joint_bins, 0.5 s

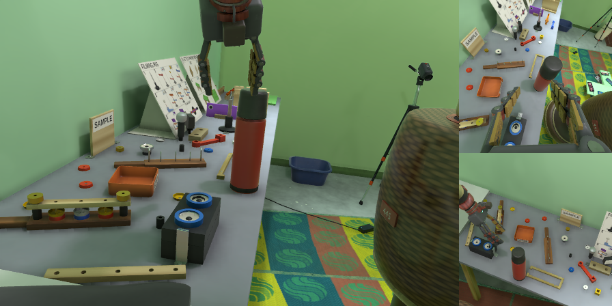R joints -10 17 22 105 -45 59 -57, 517 -87 263, -9 -62 -78, -98 -8 17, 73. Torso joints 183. Camera 542 586 350, -5 -95 -32, -100 2 8

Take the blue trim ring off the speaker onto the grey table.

151 131 126 128 196 76 78 141 128
